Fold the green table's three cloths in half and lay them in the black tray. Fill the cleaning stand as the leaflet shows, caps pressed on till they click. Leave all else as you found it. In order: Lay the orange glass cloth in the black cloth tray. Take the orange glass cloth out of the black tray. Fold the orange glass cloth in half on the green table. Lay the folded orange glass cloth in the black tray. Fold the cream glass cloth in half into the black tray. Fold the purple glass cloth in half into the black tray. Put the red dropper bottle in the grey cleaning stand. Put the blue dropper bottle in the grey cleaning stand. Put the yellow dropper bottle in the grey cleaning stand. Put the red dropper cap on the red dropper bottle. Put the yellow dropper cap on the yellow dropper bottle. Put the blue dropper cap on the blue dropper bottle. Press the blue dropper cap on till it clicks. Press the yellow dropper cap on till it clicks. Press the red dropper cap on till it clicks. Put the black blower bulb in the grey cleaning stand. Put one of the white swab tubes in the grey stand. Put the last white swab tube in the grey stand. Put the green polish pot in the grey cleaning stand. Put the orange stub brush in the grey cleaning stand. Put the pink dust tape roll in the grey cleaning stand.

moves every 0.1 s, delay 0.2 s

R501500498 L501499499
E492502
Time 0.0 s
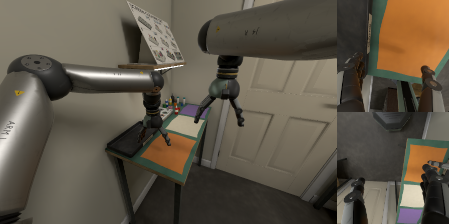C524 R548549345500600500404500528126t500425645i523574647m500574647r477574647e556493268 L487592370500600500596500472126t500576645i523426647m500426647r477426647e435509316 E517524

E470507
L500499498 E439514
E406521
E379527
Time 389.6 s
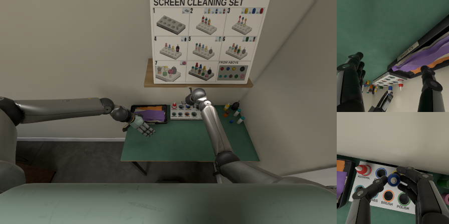C554 R539667394490586551596495529026t500480645i523517646m500523647r477517646e565626276 L467671348539589524447500585126t500575645i523426647m500426647r477426647e385566295 E500554

R483509503500493501500t500502499
R490506503500496501500t500504499m500494499
R495503501500498500500t500505499i500499500r500499500
Rt500506498m500493498r500498500
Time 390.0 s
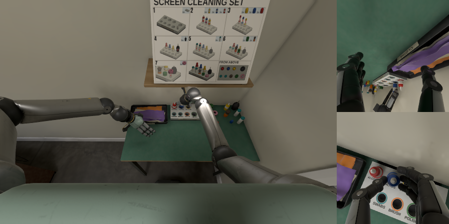C554 R529671396483586548591494542026t500479645i523518646m500523647r477519646e562624280 L467671348539589524447500585126t500575645i523426647m500426647r477426647e385566295 E500554

hold
Rt500505499m500494499r500499500
Rt500503499
Ri500501500r500501500
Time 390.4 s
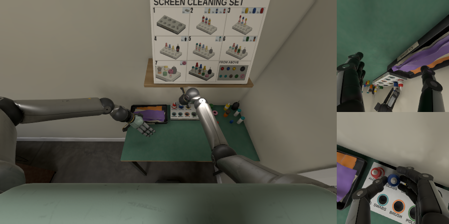C554 R528671397483586548590494543025t500480645i523517646m500523647r477517646e561623281 L467671348539589524447500585126t500575645i523426647m500426647r477426647e385566295 E500554

Rt500502499m500495498
R502500499499500501500m500496499r500502501
R503501499498500501500t500502500
R503501499498500501500t500503499m500494498
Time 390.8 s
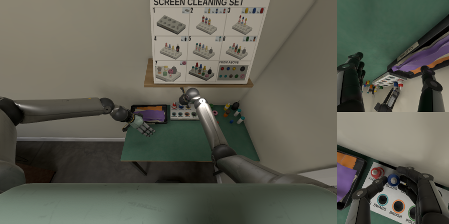C554 R528671397483586548590494543026t500479645i523518646m500523647r477518646e561623281 L467671348539589524447500585126t500575645i523426647m500426647r477426647e385566295 E500554

R503501498498500501500t500504499r500499500
R502500498499500501500
R501499499m500495499
hold
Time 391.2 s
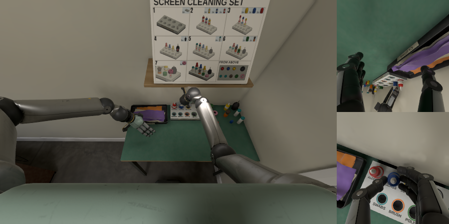C554 R529672396481587545590497543026t500479645i523518646m500522647r477519646e561622282 L467671348539589524447500585126t500575645i523426647m500426647r477426647e385566295 E500554

Rt500503499
Rm500495499
Rr500501500
Rt500502499
R501500499
R501501499
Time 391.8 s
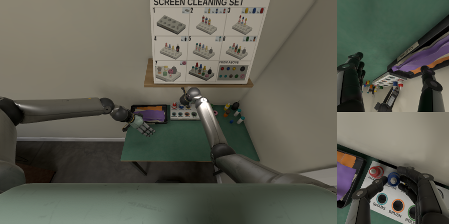C554 R529672397481587545590497543026t500479645i523518646m500523647r477518646e560622282 L467671348539589524447500585126t500575645i523426647m500426647r477426647e385566295 E500554

R501502499t500504499m500494498
R501502499t500505499i500499500r500499500
R501503499t500506499
R501504499
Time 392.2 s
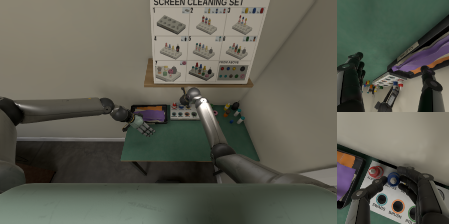C554 R529673397481587545590497543026t500479645i523518646m500522647r477519646e560622282 L467671348539589524447500585126t500575645i523426647m500426647r477426647e385566295 E500554

R501504498t500505499
R501504498t500503499m500495499
R500506499t500502499i500501500r500501500
R500506499m500496499
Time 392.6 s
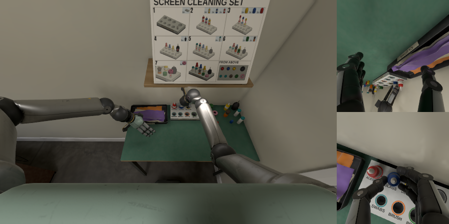C554 R529675396481587545590497543026t500480645i523517646m500523647r477518646e561622282 L467671348539589524447500585126t500575645i523426647m500426647r477426647e385566295 E500554

R501505499t500502499
R501503499i500501500
R501501499m500495499
Rt500503499m500494499r500499500
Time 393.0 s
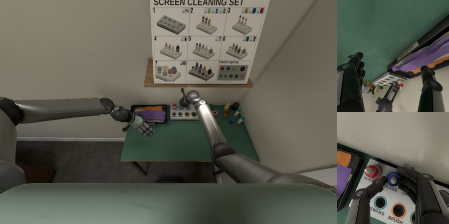C554 R529678397481587545590497543026t500479645i523518646m500523647r477519646e561622282 L467671348539589524447500585126t500575645i523426647m500426647r477426647e385566295 E500554

Rt500504499i500499500
hold
Rm500494498
Rm500495499
Rt500503499m500496499
Rt500501500m500499500
Rt500499500i500501500m500501500
Rr500501500
Rt500499500i500502500m500501500r500502500
Rt500498500i500502500m500501500
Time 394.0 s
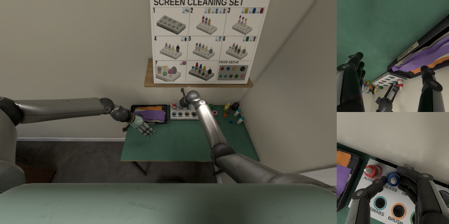C554 R529679397481587545590497543028t500478645i523518646m500524647r477518646e561622282 L467671348539589524447500585126t500575645i523426647m500426647r477426647e385566295 E500554

Rt500496500i500504500m500503500r500504500
Rt500493500i500507500m500506500r500508500
Ri500507500m500504499
Rm500501499
hold
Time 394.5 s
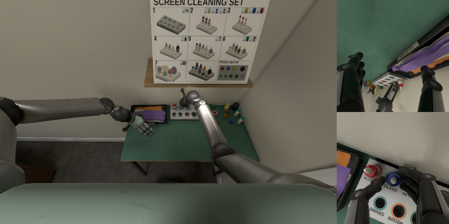C554 R529679397481587545590497543036t500474645i523523646m500528647r477524647e561622282 L467671348539589524447500585126t500575645i523426647m500426647r477426647e385566295 E500554

Rm500499500
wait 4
R501498498
R501495497
R502492496
R502490496i500501501
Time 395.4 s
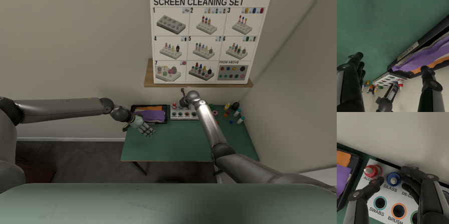C554 R529678396481587545590497543039t500471645i523527646m500528647r477527647e561622282 L467671348539589524447500585126t500575645i523426647m500426647r477426647e385566295 E500554

R502490495
hold
hold
R501499499
